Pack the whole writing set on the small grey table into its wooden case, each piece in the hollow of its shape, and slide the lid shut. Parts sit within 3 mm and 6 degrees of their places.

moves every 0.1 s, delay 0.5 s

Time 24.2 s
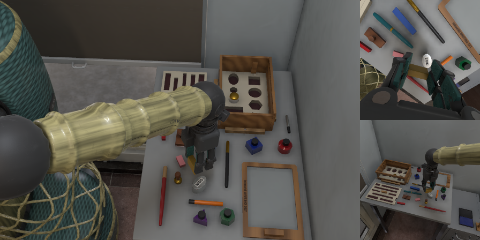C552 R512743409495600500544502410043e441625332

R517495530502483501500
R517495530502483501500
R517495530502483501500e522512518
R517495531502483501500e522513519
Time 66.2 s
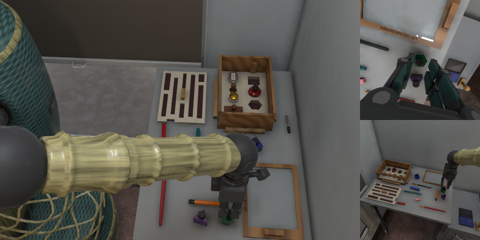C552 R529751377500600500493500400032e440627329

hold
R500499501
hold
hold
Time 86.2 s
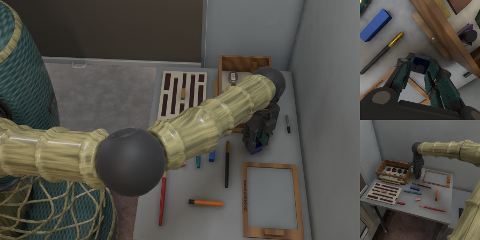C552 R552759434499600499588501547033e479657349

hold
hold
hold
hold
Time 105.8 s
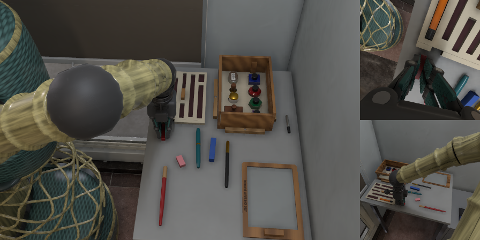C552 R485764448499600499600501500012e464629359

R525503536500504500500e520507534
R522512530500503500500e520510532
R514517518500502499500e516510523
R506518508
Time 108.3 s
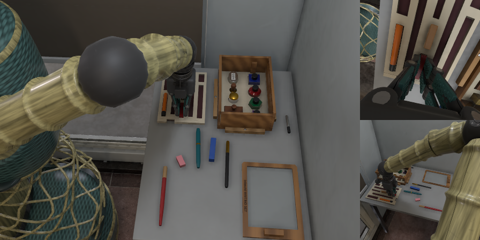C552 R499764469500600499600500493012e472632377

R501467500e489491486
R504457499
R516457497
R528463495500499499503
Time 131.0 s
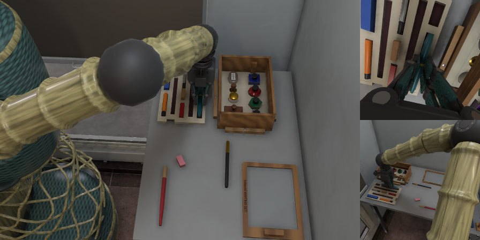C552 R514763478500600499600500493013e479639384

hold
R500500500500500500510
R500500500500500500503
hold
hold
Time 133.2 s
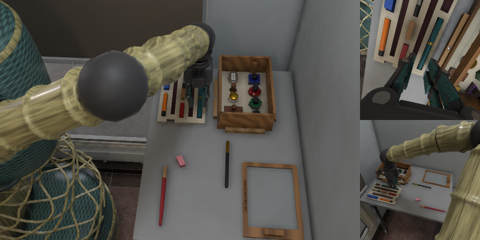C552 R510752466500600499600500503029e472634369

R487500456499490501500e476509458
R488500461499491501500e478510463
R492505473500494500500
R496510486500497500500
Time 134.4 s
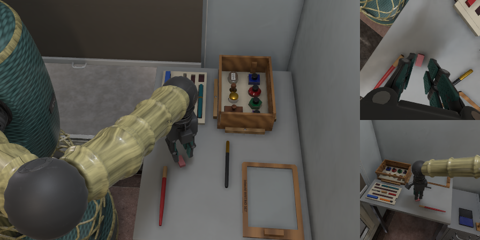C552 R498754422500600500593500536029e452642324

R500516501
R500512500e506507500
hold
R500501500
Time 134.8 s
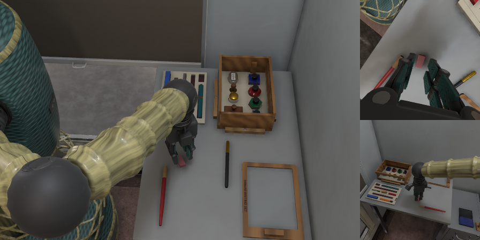C552 R498757422500600499593501537029e454642325

hold
R500500501500500500484
R500500500
hold
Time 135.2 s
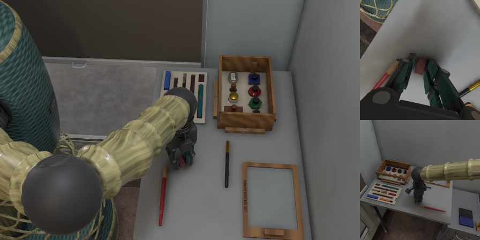C552 R498764422500600499593501537029e457645327

hold
hold
hold
R500492502
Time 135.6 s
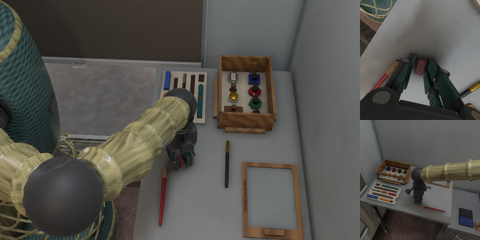C552 R498765422500600499593501537026e457645327

R501484506500501500500
R504481519500503500500
R508484534500506500500e514489527
R511491546500507500500e523491539
R512497551500508500500e527492547
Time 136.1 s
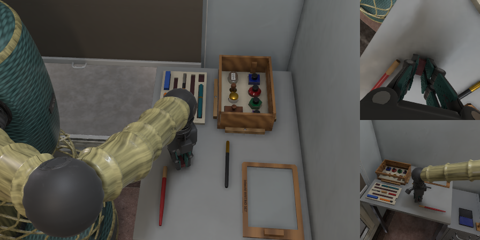C552 R498764422500600499593501537017e457645327

R512499553501508500500e526494549
R512499553501508500500e524497550
R513500553501508500500e521498549
R513499553501509500500e519499549
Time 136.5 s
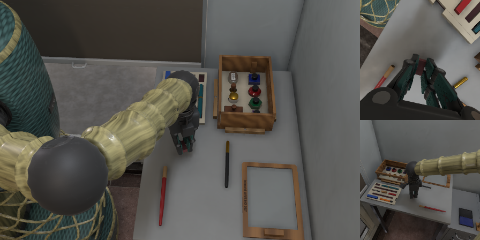C552 R501757435500600499595501530017e462640338

R512500553500509499500e518500549
R512499553500508499500e516502549
R513499553501508500500e513503548
R513500553501508500500e511505548
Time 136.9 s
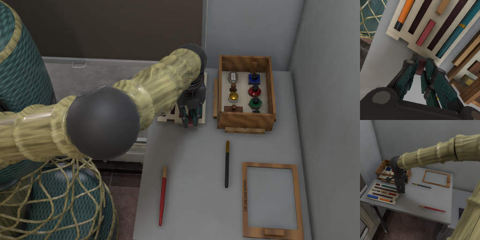C552 R505757456499600499598501519017e470638355

R512500551501508499500e510506546
R511500546500508499500e508507542
R508505533500505499500
R505510518501503499500
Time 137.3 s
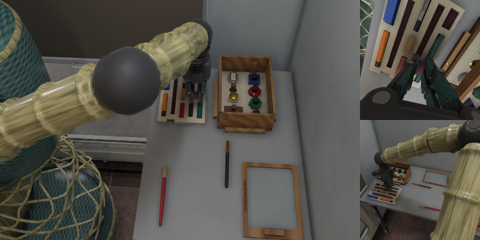C552 R510757479499600498600501506017e477638378

R503507507
hold
hold
hold
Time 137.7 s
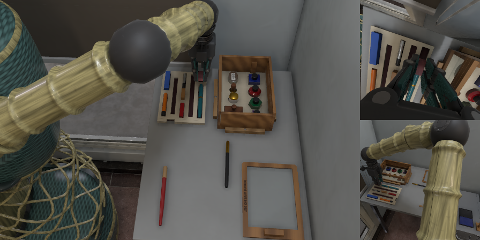C552 R514757501499600498600501495017e481641399

R500502499
R499505499
R499506500
R500506501
R500507500
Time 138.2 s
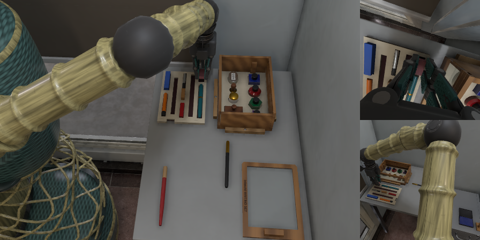C552 R515759504500600499600500493017e482642404

R500507500
hold
hold
hold
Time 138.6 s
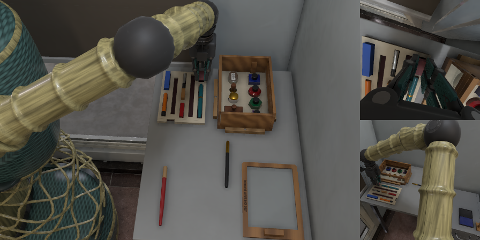C552 R515761504500600500600500493017e483643404

R499500499500500501510
R499500500500500501503
R500500500
hold
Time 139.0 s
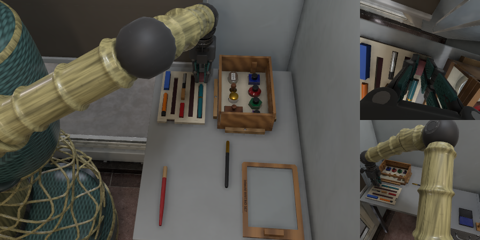C552 R515764504500600500600500493017e483644405

hold
hold
hold
R500491500
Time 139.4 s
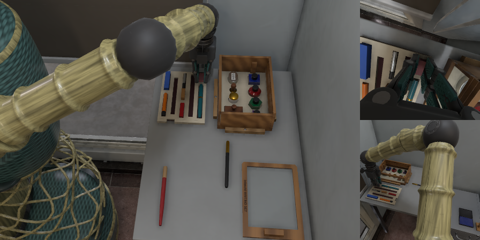C552 R515764504499600500600501493017e483644405

R500482498
R497476488e492488483
R493475477500500500504e490485472
R489483463e488484464
R486493454e487487458
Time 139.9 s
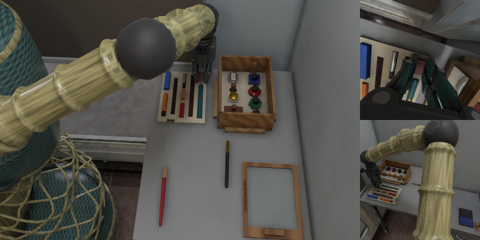C552 R515764504499600500600501493020e483644405

R484499450e486490456
R484500449e484491456
R485499449e483492455
R485499450499499500500e482494455
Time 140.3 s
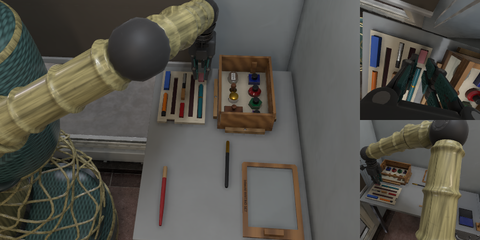C552 R514754498499600500600501493022e480639398

R485499449e480495455
R484499449e478497455
R485498450e476498455
R485499450e475500455
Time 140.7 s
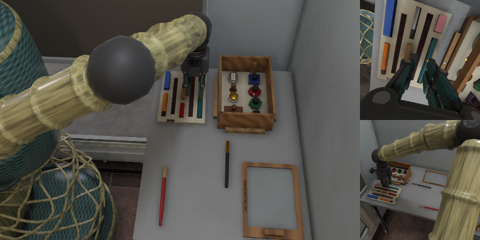C552 R508753477500600500600500493024e474634378

R485499449e473501455
R485499449e470503455
R485499450e468506455
R485499450e466508455
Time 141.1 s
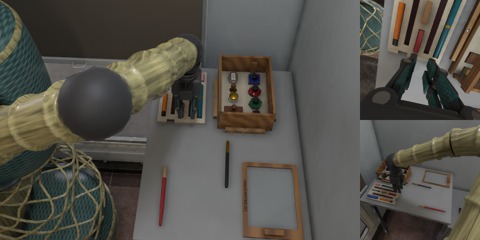C552 R502752454500600500600500494024e466632358

R485499449e464510455
R486499449e462513456
R486499451e461515458
R487500456e464516463
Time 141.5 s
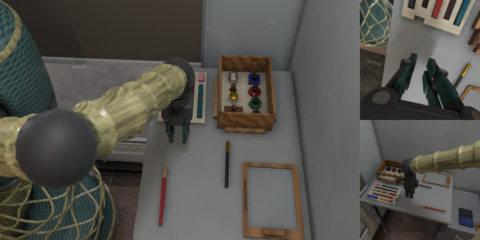C552 R496751432500600500600500494024e454632337

R491505469
R496510483
R499508493
hold
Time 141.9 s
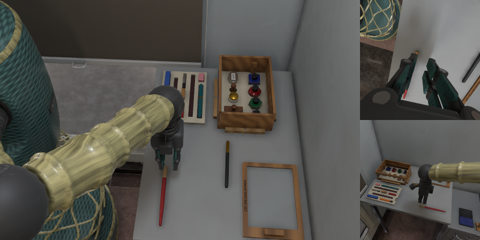C552 R490751409500600500600500494024e438637316

hold
hold
R501507501
R500515500500499500500
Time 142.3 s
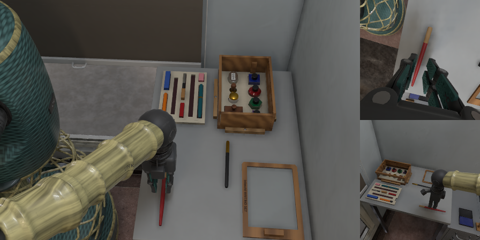C552 R486753395500600500600500494024e428644304

R500521500
R500521500e511508501
R500517501
R500512500
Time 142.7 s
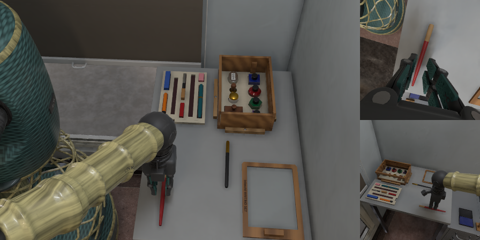C552 R486754395500600499600500494024e428644304

R500506500
hold
hold
R500499501500500500476
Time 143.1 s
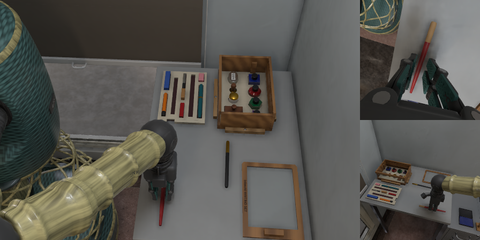C552 R486762394499600499600501495024e432646305

hold
hold
hold
hold
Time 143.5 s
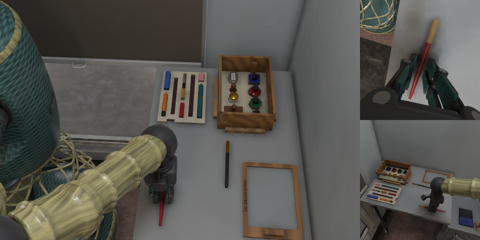C552 R486765394499600499600501495024e434647305

hold
R500491501
R500480504
R503471516e498487508
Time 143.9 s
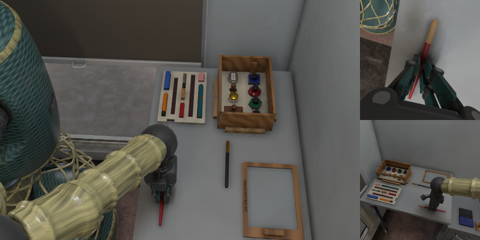C552 R486765395499600499600501495011e434647305

R507468529e509481520
R511478542e524478533
R513491550e536481542
R515499553e539485546
R514501554501501500500e538489547
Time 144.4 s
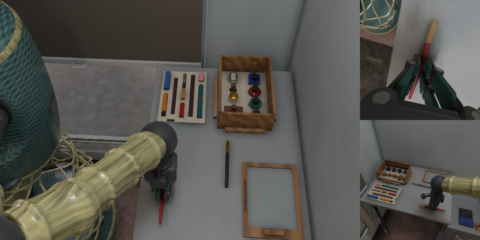C552 R486761395499600499600500495011e432645305

R514501554e535492547
R514501554e533494547
R514501554e531496547
R515501554e529498547
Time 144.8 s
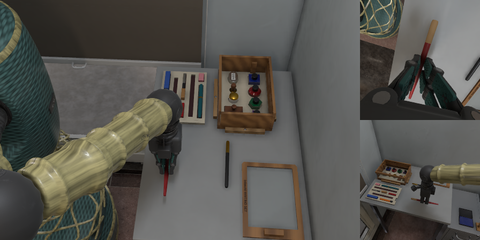C552 R491752415499600498600501495011e445634325

R515501554e526500547
R514501553e524502547
R514501553e522504546
R514501553e521506546
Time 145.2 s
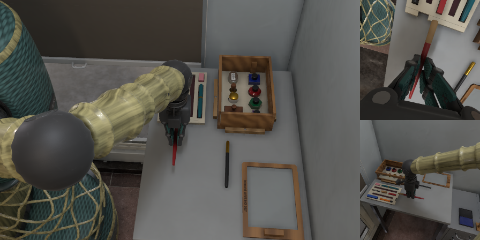C552 R496752439499600499600501494011e459631347

R514505550e519508544
R512510544501501499500e517510540
R508517529e514511528
R504520513e511511516
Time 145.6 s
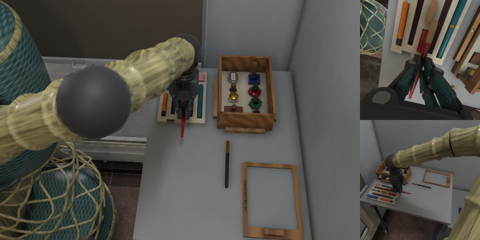C552 R502752462499600499600501494011e470632368

R502514503
hold
hold
hold
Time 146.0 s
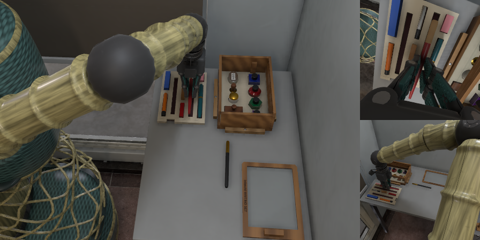C552 R507755483499600499600501493011e477636386

R500503500
R499506500
R499508500
R500507500
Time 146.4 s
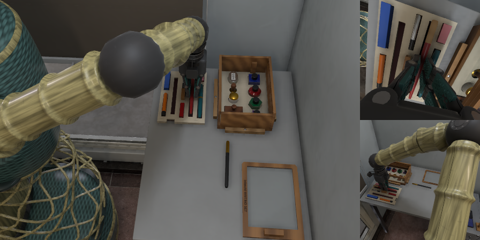C552 R507760485500600500600500493011e478637387

R500504500
hold
hold
R500500500500499500510
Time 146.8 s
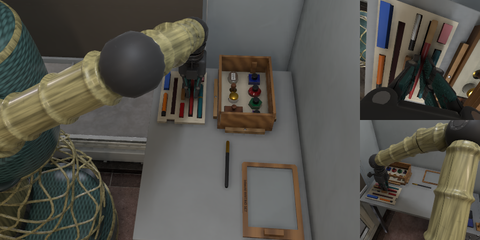C552 R507762485500600500600500493011e479638388

R500500500500499500503
hold
hold
hold
